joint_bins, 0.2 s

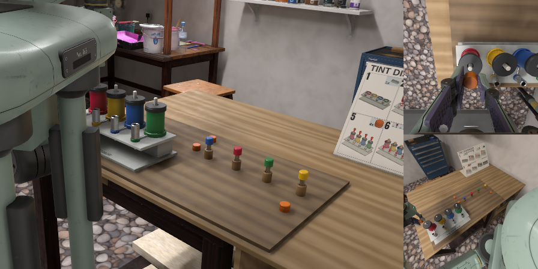R joints -53 117 62 89 -120 -115 -15, 667 10 234, 0 0 -100, -57 -82 0, 22. Torso joints 597. Base. Camera -534 -393 498, 93 6 -36, 9 -99 6

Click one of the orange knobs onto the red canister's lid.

128 126 129 130 129 129 127 26 128 128 128 128
